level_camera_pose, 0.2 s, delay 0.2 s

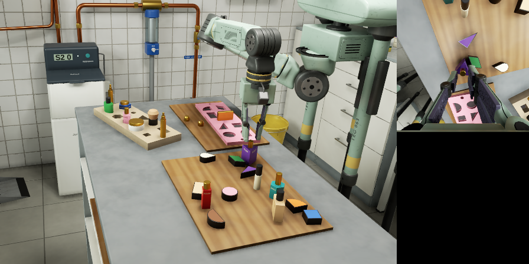R 168 447 1000, 0 100 1, -100 0 -6, 22. Base. Camera 545, 2 41 91, 100 -5 0
R542612500500600501400500494022 B500500500

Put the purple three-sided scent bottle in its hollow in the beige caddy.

R542618500
